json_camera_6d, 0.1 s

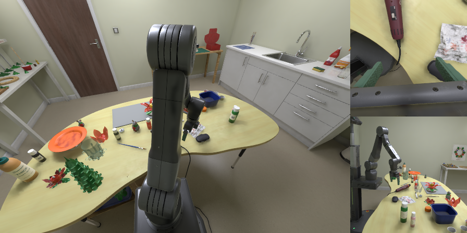R 80 101 782, -13 70 70, 47 -58 67, 110. Base. Camera 738, 0 -75 -66
{"arm": {"position": [0.080, 0.101, 0.782], "rotation": [-0.874, -0.417, 0.249, 0.467, -0.582, 0.666], "gripper": 0.110}, "base": [0.000, 0.000, 0.000]}

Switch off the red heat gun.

{"arm": {"position": [0.128, 0.107, 0.774], "rotation": [-0.876, -0.412, 0.253, 0.466, -0.583, 0.666], "gripper": 0.110}, "base": [0.000, 0.000, 0.000]}
